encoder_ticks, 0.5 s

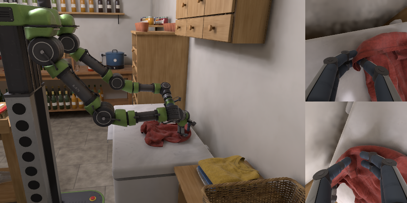R joints -1 30 64 54 -48 122, 768 -96 891, 31 32 -89, -70 -56 -45, 20, tips 0 -20 145, 12 17 146, -12 18 146. L joints 3 42 43 60 -86 52, 766 107 889, 41 -36 -84, -36 -91 22, 0, tips 0 5 146, 12 -6 147, -12 -4 147. Torso joints 640. Base. Camera 392 -1234 1484, 14 94 -32, 99 -14 1
2034,2392,2771,2657,1504,3438,20,0,-20,145,12,17,146,-12,18,146,2081,2529,2537,2730,1075,2634,0,0,5,146,12,-6,147,-12,-4,147,640,0,0,2048

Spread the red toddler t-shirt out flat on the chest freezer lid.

2025,2424,2709,2683,1530,3389,44,0,-31,145,12,31,147,-12,30,147,2082,2588,2423,2729,1112,2593,0,0,-25,126,12,17,134,-12,20,134,640,0,0,2048
